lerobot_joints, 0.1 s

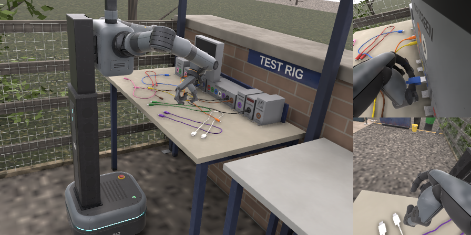R joints 68 110 -88 120 -85 103 44, 280 -439 991, 4 -47 -88, -97 18 -14, 18, tips 17 22 108, 26 70 109, 6 44 75, -13 40 67. L joints 87 12 -103 39 -105 88 -18, 662 67 872, 41 4 -91, 25 -97 6, 4, tips 17 -31 107, 25 -58 109, 6 -45 63, -14 -43 56. Torso joints 677. Base. Camera -473 -1673 1568, 45 79 -41, 88 -47 7
{"right_j1.pos": 67.5, "right_j2.pos": 110.1, "right_j3.pos": -87.7, "right_j4.pos": 119.5, "right_j5.pos": -84.7, "right_j6.pos": 102.6, "right_j7.pos": 43.7, "right_grip.pos": 19, "right_thumb_x.pos": 17.0, "right_thumb_y.pos": 21.9, "right_thumb_z.pos": 107.5, "right_index_x.pos": 26.1, "right_index_y.pos": 70.2, "right_index_z.pos": 108.6, "right_middle_x.pos": 5.6, "right_middle_y.pos": 43.5, "right_middle_z.pos": 75.3, "right_ring_x.pos": -13.1, "right_ring_y.pos": 40.0, "right_ring_z.pos": 66.7, "left_j1.pos": 86.8, "left_j2.pos": 11.6, "left_j3.pos": -102.7, "left_j4.pos": 38.9, "left_j5.pos": -104.9, "left_j6.pos": 87.7, "left_j7.pos": -18.4, "left_grip.pos": 4, "left_thumb_x.pos": 16.7, "left_thumb_y.pos": -30.9, "left_thumb_z.pos": 107.1, "left_index_x.pos": 24.9, "left_index_y.pos": -57.6, "left_index_z.pos": 109.2, "left_middle_x.pos": 5.6, "left_middle_y.pos": -44.7, "left_middle_z.pos": 63.1, "left_ring_x.pos": -13.6, "left_ring_y.pos": -43.3, "left_ring_z.pos": 56.1, "t1.pos": 677.1, "forward.pos": 0.0, "left.pos": 0.0, "turn_left.pos": 0.0}

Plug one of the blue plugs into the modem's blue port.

{"right_j1.pos": 67.5, "right_j2.pos": 110.0, "right_j3.pos": -87.7, "right_j4.pos": 119.5, "right_j5.pos": -84.7, "right_j6.pos": 102.6, "right_j7.pos": 43.7, "right_grip.pos": 19, "right_thumb_x.pos": 17.1, "right_thumb_y.pos": 21.8, "right_thumb_z.pos": 108.3, "right_index_x.pos": 26.4, "right_index_y.pos": 70.2, "right_index_z.pos": 108.6, "right_middle_x.pos": 5.6, "right_middle_y.pos": 43.5, "right_middle_z.pos": 75.4, "right_ring_x.pos": -13.0, "right_ring_y.pos": 40.0, "right_ring_z.pos": 66.6, "left_j1.pos": 86.9, "left_j2.pos": 11.3, "left_j3.pos": -102.7, "left_j4.pos": 38.4, "left_j5.pos": -104.9, "left_j6.pos": 87.7, "left_j7.pos": -18.7, "left_grip.pos": 0, "left_thumb_x.pos": 18.8, "left_thumb_y.pos": -39.4, "left_thumb_z.pos": 103.5, "left_index_x.pos": 23.9, "left_index_y.pos": -48.7, "left_index_z.pos": 103.7, "left_middle_x.pos": 5.6, "left_middle_y.pos": -44.7, "left_middle_z.pos": 63.2, "left_ring_x.pos": -13.6, "left_ring_y.pos": -43.3, "left_ring_z.pos": 56.7, "t1.pos": 677.1, "forward.pos": -0.1, "left.pos": 0.0, "turn_left.pos": 0.0}
